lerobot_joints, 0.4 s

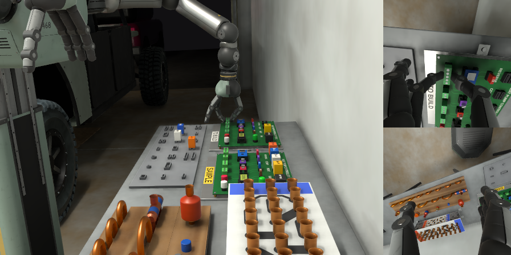R joints 161 58 -143 124 -84 32 51, 405 -357 375, 0 0 -100, 0 100 0, 126, tips 0 -75 145, 23 74 147, 0 74 147, -23 74 147. L joints 93 66 -123 89 -61 4 -51, 461 483 43, -5 -2 -100, 96 28 -5, 8, tips 0 15 144, 23 -78 145, 0 -12 146, -23 -78 145. Torso joints 760. Base. Camera 929 -998 448, -37 89 -27, 93 37 -6
{"right_j1.pos": 160.6, "right_j2.pos": 58.2, "right_j3.pos": -142.9, "right_j4.pos": 123.7, "right_j5.pos": -83.8, "right_j6.pos": 32.3, "right_j7.pos": 51.0, "right_grip.pos": 100, "right_thumb_x.pos": 0.0, "right_thumb_y.pos": -75.3, "right_thumb_z.pos": 145.1, "right_index_x.pos": 23.0, "right_index_y.pos": 73.7, "right_index_z.pos": 146.7, "right_middle_x.pos": 0.0, "right_middle_y.pos": 73.7, "right_middle_z.pos": 146.7, "right_ring_x.pos": -23.0, "right_ring_y.pos": 73.7, "right_ring_z.pos": 146.7, "left_j1.pos": 93.3, "left_j2.pos": 66.4, "left_j3.pos": -123.5, "left_j4.pos": 89.2, "left_j5.pos": -61.4, "left_j6.pos": 3.5, "left_j7.pos": -50.8, "left_grip.pos": 7, "left_thumb_x.pos": 0.0, "left_thumb_y.pos": 14.5, "left_thumb_z.pos": 143.9, "left_index_x.pos": 23.0, "left_index_y.pos": -77.5, "left_index_z.pos": 145.3, "left_middle_x.pos": 0.0, "left_middle_y.pos": -11.6, "left_middle_z.pos": 146.3, "left_ring_x.pos": -23.0, "left_ring_y.pos": -78.0, "left_ring_z.pos": 145.0, "t1.pos": 759.6, "forward.pos": 0.0, "left.pos": 0.0, "turn_left.pos": 0.0}

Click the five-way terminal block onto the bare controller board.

{"right_j1.pos": 160.6, "right_j2.pos": 58.3, "right_j3.pos": -142.9, "right_j4.pos": 123.7, "right_j5.pos": -83.7, "right_j6.pos": 32.2, "right_j7.pos": 51.0, "right_grip.pos": 100, "right_thumb_x.pos": 0.0, "right_thumb_y.pos": -75.3, "right_thumb_z.pos": 145.1, "right_index_x.pos": 23.0, "right_index_y.pos": 73.6, "right_index_z.pos": 146.8, "right_middle_x.pos": 0.0, "right_middle_y.pos": 73.6, "right_middle_z.pos": 146.8, "right_ring_x.pos": -23.0, "right_ring_y.pos": 73.6, "right_ring_z.pos": 146.8, "left_j1.pos": 94.5, "left_j2.pos": 67.2, "left_j3.pos": -123.0, "left_j4.pos": 90.5, "left_j5.pos": -63.0, "left_j6.pos": 3.3, "left_j7.pos": -50.4, "left_grip.pos": 9, "left_thumb_x.pos": 0.0, "left_thumb_y.pos": 15.9, "left_thumb_z.pos": 143.0, "left_index_x.pos": 23.0, "left_index_y.pos": -77.1, "left_index_z.pos": 144.9, "left_middle_x.pos": 0.0, "left_middle_y.pos": -13.3, "left_middle_z.pos": 145.6, "left_ring_x.pos": -23.0, "left_ring_y.pos": -77.9, "left_ring_z.pos": 145.1, "t1.pos": 759.8, "forward.pos": 0.0, "left.pos": 0.0, "turn_left.pos": 0.0}
